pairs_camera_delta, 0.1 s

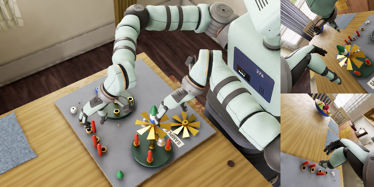R -142 93 1025, 1 64 77, -97 19 -15, 29, tips 12 19 105, 21 61 105, 6 60 105. L 92 65 961, 0 65 76, 87 -38 31, 81, tips 13 10 103, 18 -89 104, 3 -90 105. Camera 1049, 0 -65 -76

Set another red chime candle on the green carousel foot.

R: position x=+0 y=+35 z=+38 rotation rx=-0.2 ry=+1.8 rz=+2.1 thumb thumb_x=+0 thumb_y=+0 thumb_z=+0 index index_x=+0 index_y=-1 index_z=+0 middle middle_x=+0 middle_y=+0 middle_z=+0 | L: position x=+0 y=+0 z=+0
